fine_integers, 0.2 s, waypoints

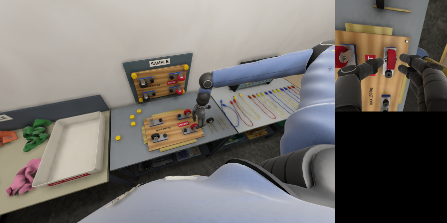R 527 -336 124, -9 0 -100, -99 -9 9, 36, tips 0 -30 176, 15 29 177, -15 29 178. Camera 130 -24 858, 60 -13 -79, -22 -98 0
52695,-33629,12355,22665,-20801,-990,3619,0,-2966,17582,1517,2918,17735,-1517,2889,17767

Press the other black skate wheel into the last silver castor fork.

53622,-37200,13049,22698,-20824,-904,4206,0,-3293,17634,1517,3083,17752,-1517,3160,17760
